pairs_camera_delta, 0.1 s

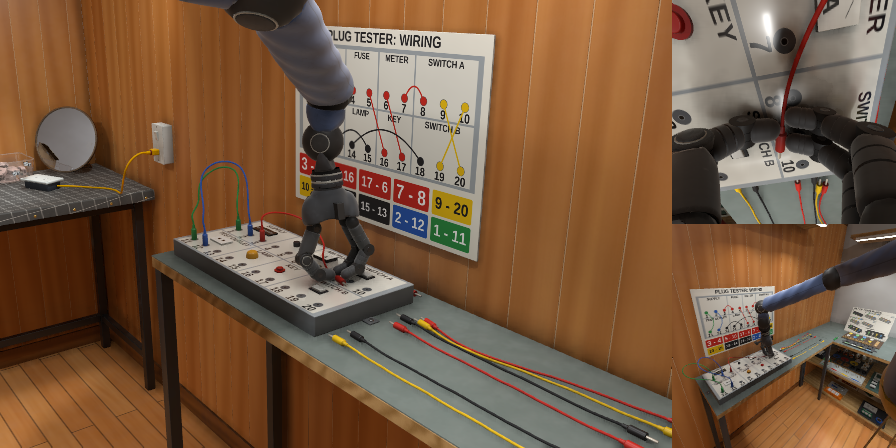R 2 104 1347, 10 98 20, 90 -17 41, 4, tips 0 -15 158, 15 10 159, -15 13 160. Base. Camera 546, 1 -95 -30

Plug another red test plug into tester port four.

position x=+0 y=+1 z=-1 rotation rx=-0.2 ry=+0.0 rz=-0.1 grip=-4 thumb thumb_x=+0 thumb_y=+4 thumb_z=-1 index index_x=+0 index_y=+1 index_z=+0 middle middle_x=+0 middle_y=-4 middle_z=-1 | base forward=+0 left=+0 turn_left=+0.0
